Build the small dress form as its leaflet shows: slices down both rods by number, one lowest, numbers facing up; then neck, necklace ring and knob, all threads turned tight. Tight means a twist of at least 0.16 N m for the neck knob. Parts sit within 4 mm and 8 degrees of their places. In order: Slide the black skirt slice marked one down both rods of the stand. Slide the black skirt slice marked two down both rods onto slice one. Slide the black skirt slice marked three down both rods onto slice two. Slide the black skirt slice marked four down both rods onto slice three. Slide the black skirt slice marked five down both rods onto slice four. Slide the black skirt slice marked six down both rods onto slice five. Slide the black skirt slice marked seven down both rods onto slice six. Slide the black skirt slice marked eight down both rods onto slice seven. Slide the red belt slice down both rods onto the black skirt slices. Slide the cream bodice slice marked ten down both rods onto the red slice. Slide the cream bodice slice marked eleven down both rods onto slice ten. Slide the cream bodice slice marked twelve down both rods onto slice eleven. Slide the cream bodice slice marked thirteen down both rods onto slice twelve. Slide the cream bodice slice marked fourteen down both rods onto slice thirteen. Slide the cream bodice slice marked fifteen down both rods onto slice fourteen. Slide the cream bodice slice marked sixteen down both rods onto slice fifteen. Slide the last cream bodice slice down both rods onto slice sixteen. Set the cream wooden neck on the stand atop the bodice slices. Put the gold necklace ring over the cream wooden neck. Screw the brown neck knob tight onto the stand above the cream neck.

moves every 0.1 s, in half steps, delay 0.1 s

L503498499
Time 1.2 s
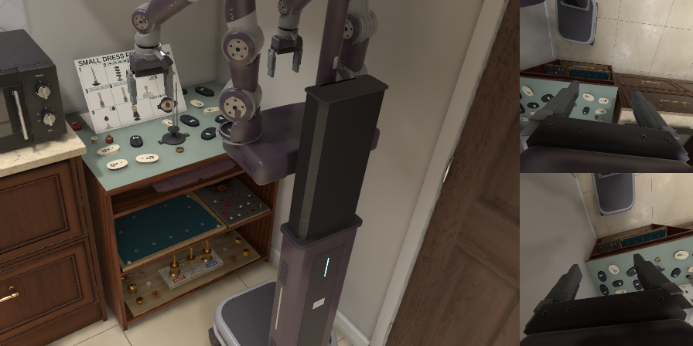C535 R530675653499600500415500447094e568575613 L432667569501600500415500447094e490573555

R501500498 B503504502
R503498499 L500498500 B511513506
B522524511
B530534516
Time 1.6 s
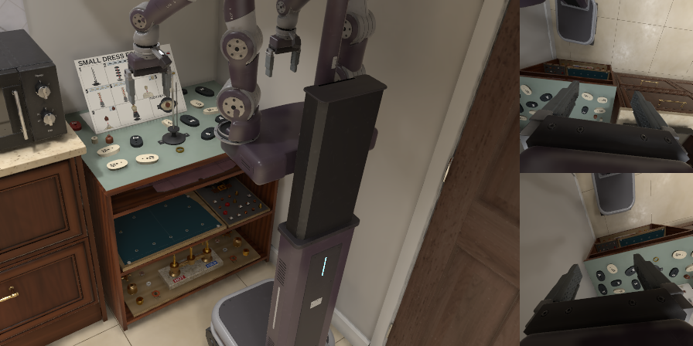C535 R527675653499600500416499446094e564575613 L430666568500600500416500446094e487573555

B534540518
B533539518
B529534515
B521524511
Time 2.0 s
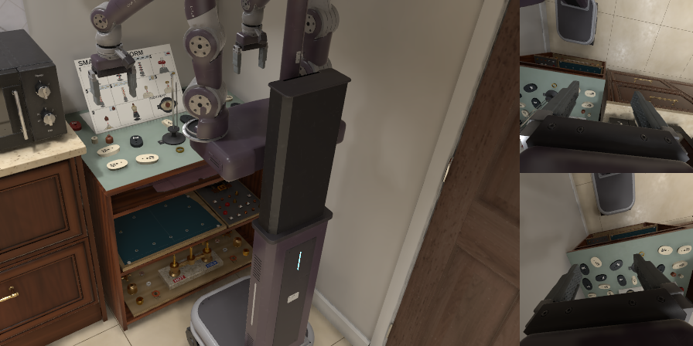C535 R497675656500600500419500442094e541575617 L405667566501600500418501442094e467573556

L520492497 B511512506
hold
hold
hold
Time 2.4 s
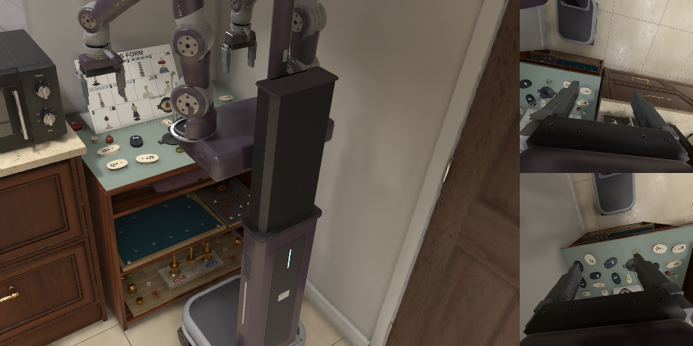C535 R492675656499600500419500441094e532575618 L401666565501600500419500441094e460573555

hold
hold
hold
hold
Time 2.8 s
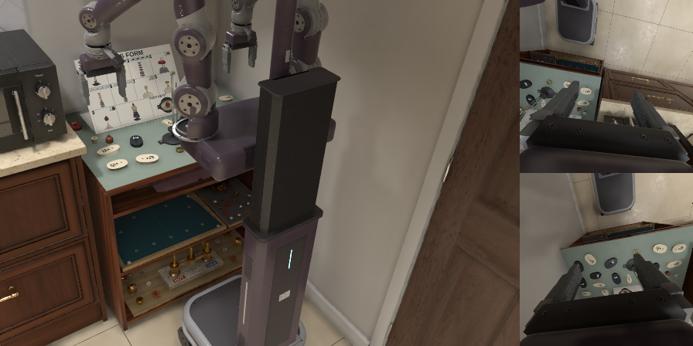C535 R491675656500600500419500441094e532575619 L400667565501600500419501441094e459573555

hold
hold
hold
R500502500 L500504500
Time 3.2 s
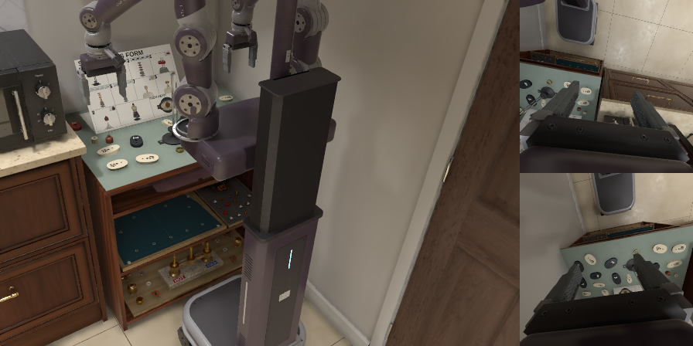C535 R492675656499600500419500441094e532575619 L401666565501600500419500441094e459573555

R500510500e500512500 L500510500e500512500
R500522500e500524500 L500520500e500524500
R503530500e501534498 L503528500e503534500
R503538500e500538500 L503536500e500538500
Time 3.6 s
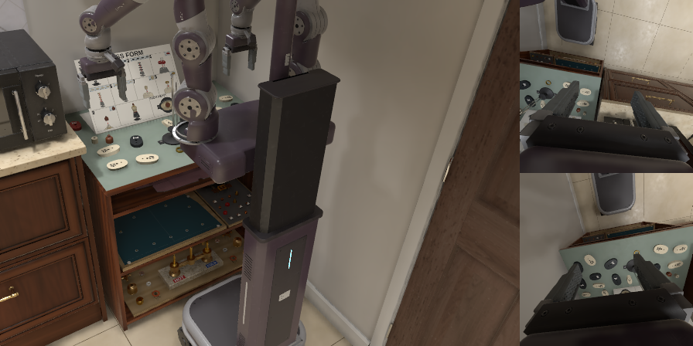C535 R492678656499600500419500441094e532577619 L400670565501600500419501441094e459576555

R503546500e498542503 L503546500e497542500
R500552500e494544505 L500554500e492544501
R500546500e498544503 L500548500e497542500
R500542500e500542500 L502540501e500542500
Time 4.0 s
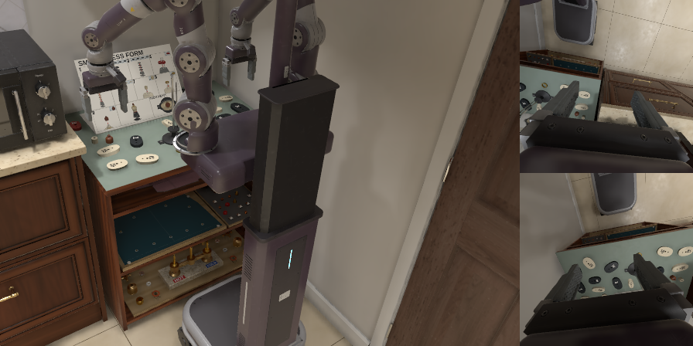C535 R492689656500600500419500441094e531586620 L400681565501600500419501441094e458584556

R503538500e501542498 L503538500e503540500
R503540500e500542500 L503540500e500542500
R503542500e500542500 L501542498e500542500
R500540500e500542500 L500538500e500542500
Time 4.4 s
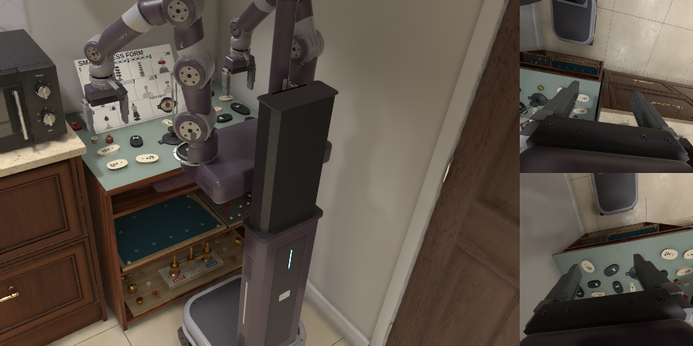C535 R492698656499600500419500441094e531595620 L401689565501600500419500441094e458593556

R500540500e500542500 L500540500e500542500
R500538500e501542498 L503540500e500542500
R503542500e500542500 L503542500e500542500
R503540500e500540500 L503538500e500542500
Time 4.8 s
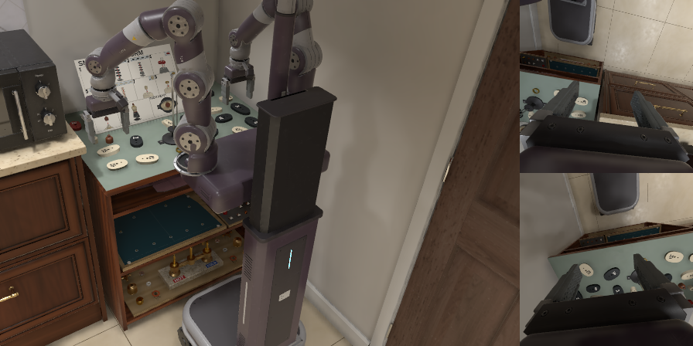C535 R492707656499600500419500441094e531604620 L400698565501600500419501441094e458602556

R503542500e500542500 L500540500e500542500
R500542500e500542500 L500542500e500542500
R500538500e501542498 L503538500e500542500
R500538500e501540498 L503538500e503540500
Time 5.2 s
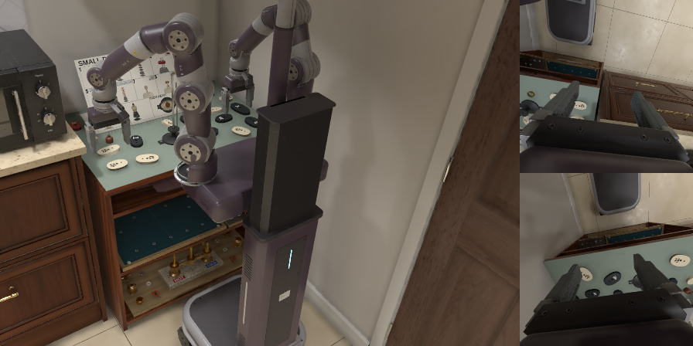C535 R492716656499600500419500441094e531613620 L400708565501600500419500441094e458611556

R503538500e500540500 L503538500e500542500
R503542500e500542500 L500540500e500542500
R500542500e500542500 L500540500e500542500
R500542500e500542500 L500542500e500542500
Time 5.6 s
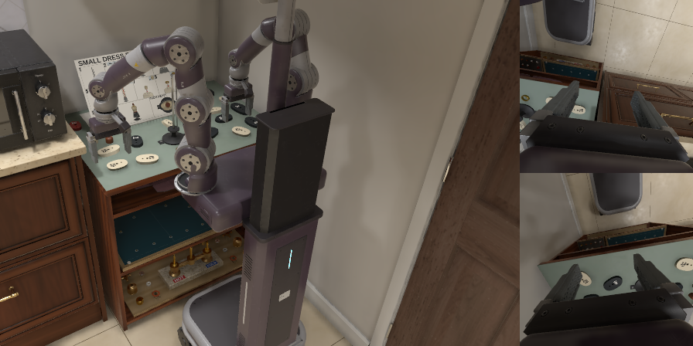C535 R492725656499600500419500441094e531622620 L400716565501600500419500441094e458620556

R503540500e500542500 L501540498e500542500
R503538500e501542498 L503538500e500542500
R501534498e502540497 L503534500e503542500
R500526500e506536495 L502526501e506538499
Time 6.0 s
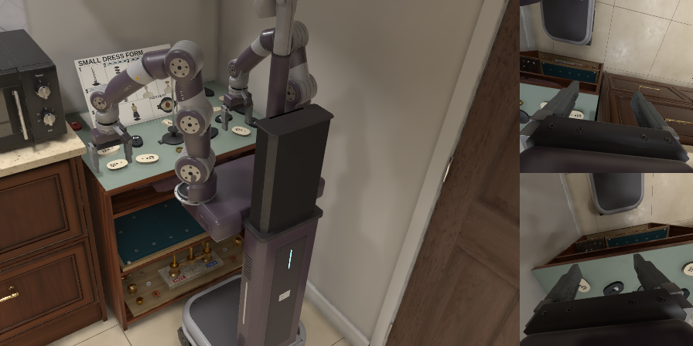C535 R492733656499600500419500441094e531631619 L401725565501600500419501441094e458629556

R502516501e504526495 L500516500e506526499
R502506501
hold
hold
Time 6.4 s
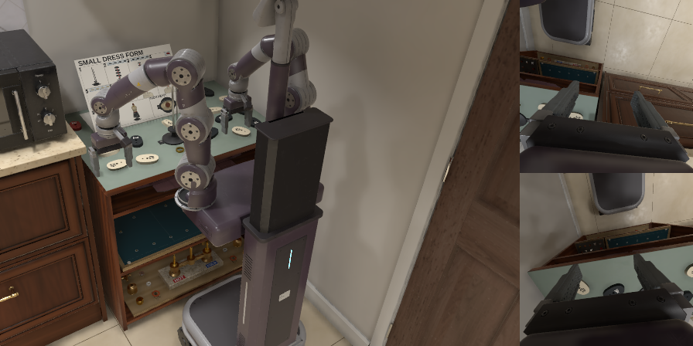C535 R492736656499600500419500441094e532636619 L400728565501600500419500441094e459635555

hold
hold
R502500507501494498500
R503502515504486498500
R506502525505478496500
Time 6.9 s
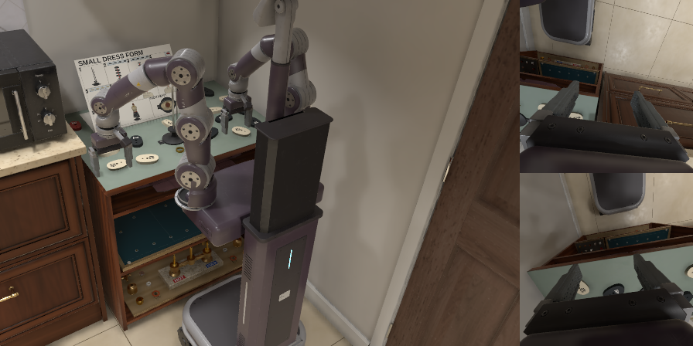C535 R492736656500600501420500439094e532636619 L400728565501600500419500441094e459635555

R508502532506472495500
R508504539509468495500
R507504543511466493500
R507504543511464493500
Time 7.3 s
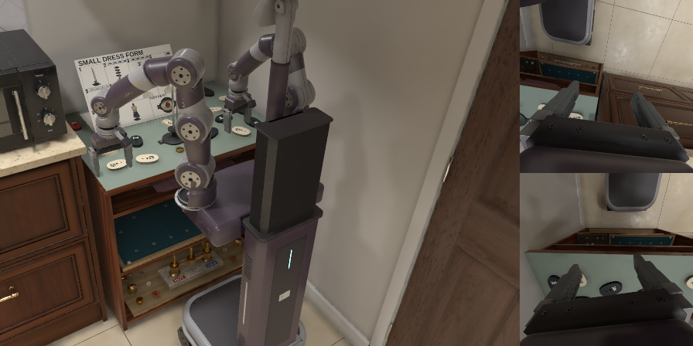C535 R493737663502600506434506425094e530637621 L400728565501600500419500441094e459635555

R508502545511464493500
R507502546511464493500
R506502548511464493500
R506502548511464493500
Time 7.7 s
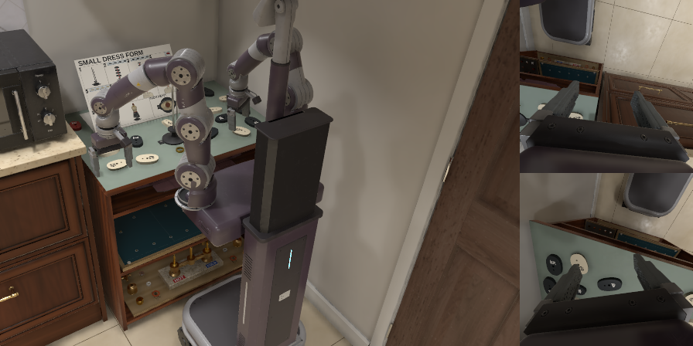C535 R494738673505599514457515411094e528638625 L400728565501600500419500441094e459635555

R506502545511464493500
R506502545512464491500
R506502548512464491500
R505502549511464493500
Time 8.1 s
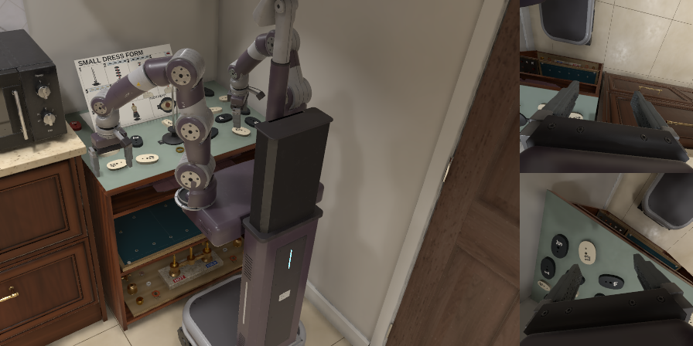C535 R496739683506597522483523404094e526639629 L400728565501600500419500441094e459635555

R503500548511466493500
R504500546512464491500
R504500546512464491500
R504500546512464491500
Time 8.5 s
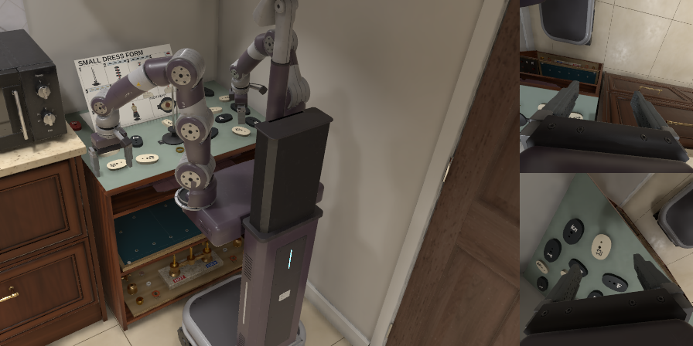C535 R496739693505595531510530405094e525640632 L400728565501600500419500441094e459635555

R503500548512466491486
R502500547512466491500
R503500545512464491500
R503498545512464491500
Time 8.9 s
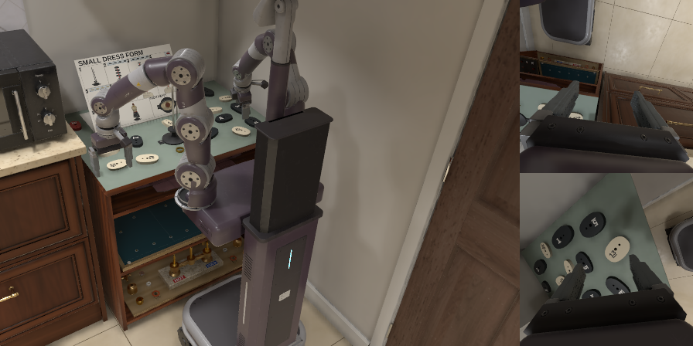C535 R497740703502592539536535414080e524642637 L400728565501600500419500441094e459635555

R502500547512464491500
R500500546512466491500
R500500546512466491500
R501500544513466490500
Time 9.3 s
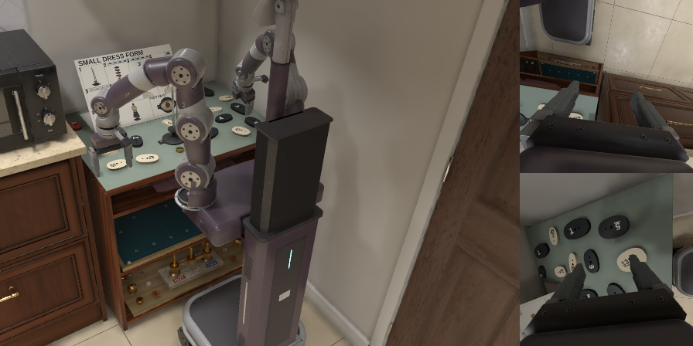C535 R497740713498589546560538429080e524644641 L400728565501600500419500441094e459635555

R501500544513464490500
R501500544515464491500
R501500544515466491500
R501502541513466490500
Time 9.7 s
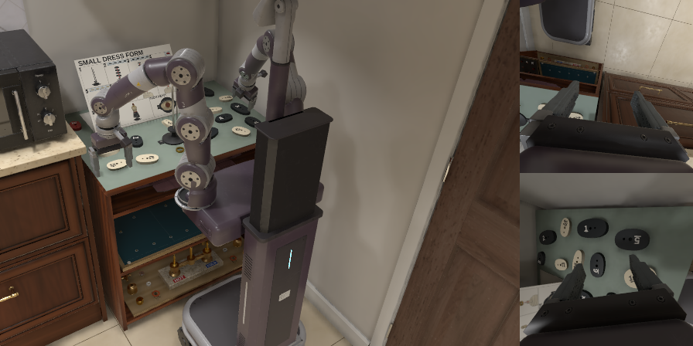C535 R497741723492585552579538451080e524646646 L400728565501600500419501441094e459635555

R499502540513466490500
R498500542516466489500
R499502540516468489500
R500504538516468489500
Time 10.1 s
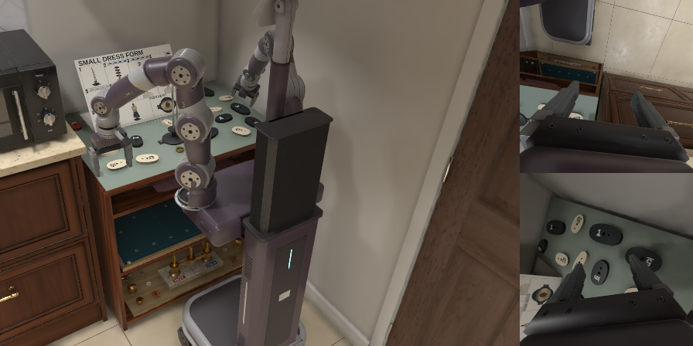C535 R497742732485581557591534476080e525649651 L400728565501600500419500441094e459635555

R498502539516466489500
R499504537516466489500
R499504537516468489500
R499506534519468489500
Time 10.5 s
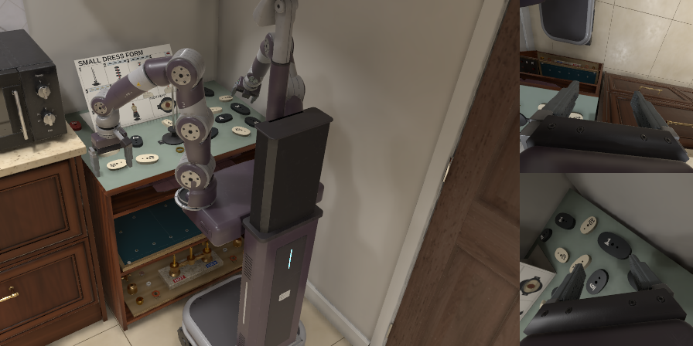C535 R496744740477576561596527503080e526653657 L400728565501600500419500441094e459635555

R499508534519468489500
R500508533519468489500
R498510532519468489500
R499516530519468489500
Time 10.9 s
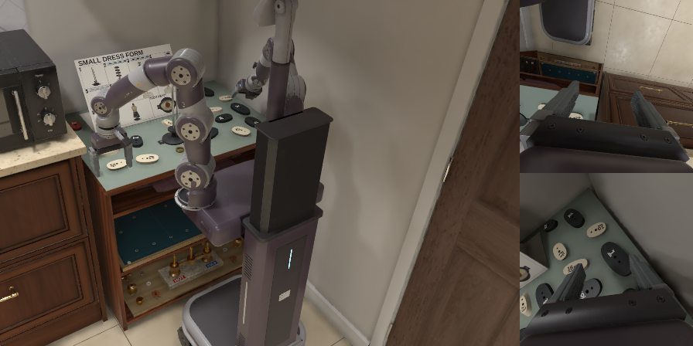C535 R496746748469570564595516528080e527658662 L400728565501600500419500441094e459635555

R498518529516470489500
R500514520513478493500
R501512511508488496500
R502522507507490498500
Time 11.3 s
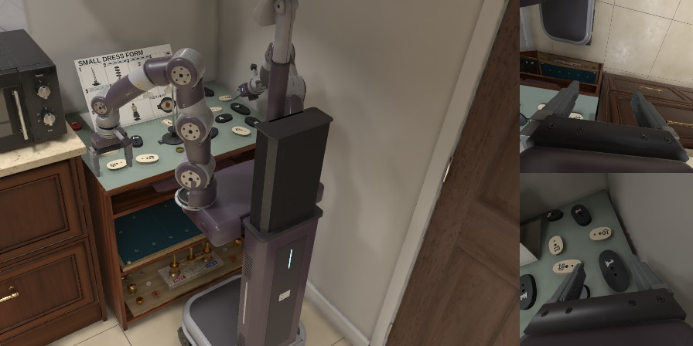C535 R495750754461566564587504549080e529665667 L400728565501600500419500441094e459635555

R501532508508490496500
R502526507
R502508501501498498500
hold
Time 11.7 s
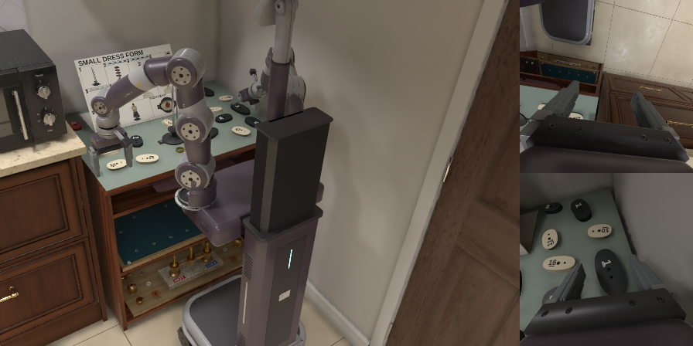C535 R496756756459564564584500554080e530670670 L400728565501600500419500441094e459635555

hold
hold
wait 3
R500496497
hold
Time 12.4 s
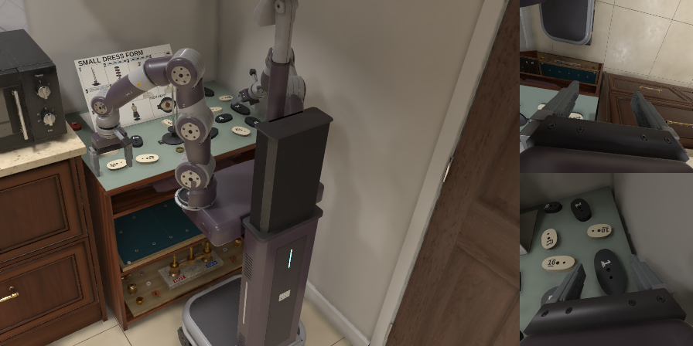C535 R496756756459565564584500554080e530670670 L400728565501600500419500441094e459635555

hold
R501498498
hold
R501500498
R498512503
R495526509
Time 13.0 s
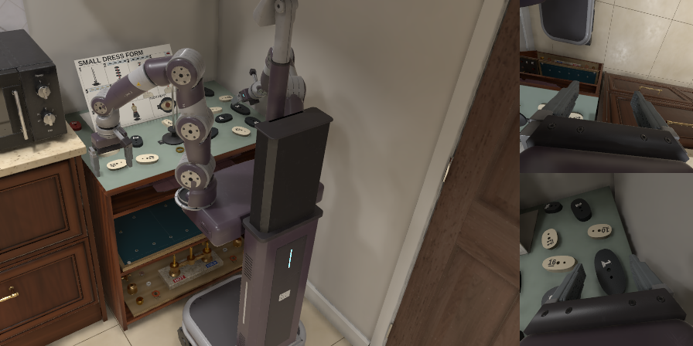C535 R496756756459565564584500554080e530670670 L400728565501600500419500441094e459635555

R494534511
R495532509
R499524504502500501500
R500516500
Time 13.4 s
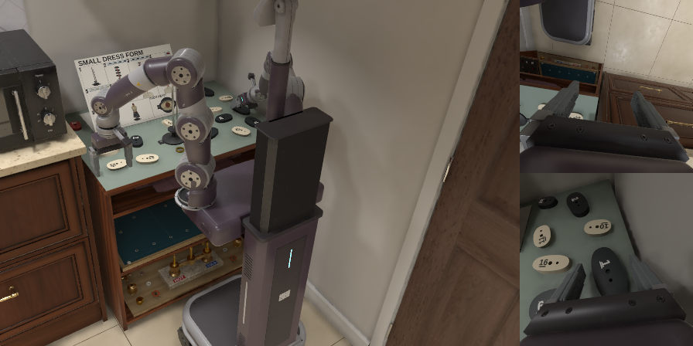C535 R494763758459565564584500554080e528676674 L400728565501600500419500441094e459635555

hold
R501500498
hold
R501498498500500500460
